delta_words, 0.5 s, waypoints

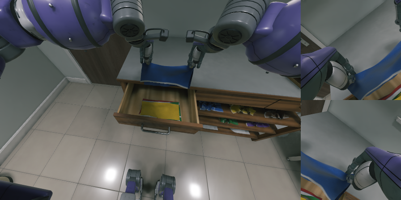R 173 268 350, 1 100 2, 14 -2 99, 0, tips 18 49 120, 24 60 126, 4 56 124, -13 53 122. L -12 267 374, 1 100 2, -19 2 -98, 0, tips 17 -48 121, 22 -59 126, 4 -55 124, -13 -52 122. Base. Head 8 56. Camera 1225, 0 83 56, 100 0 0

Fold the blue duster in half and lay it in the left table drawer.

R left 8 down 14 near 30t501518490i496481492m501494497r500500500 L left 10 down 14 near 28t502480489i498519492m500505497r500499500 B500500500 E500499
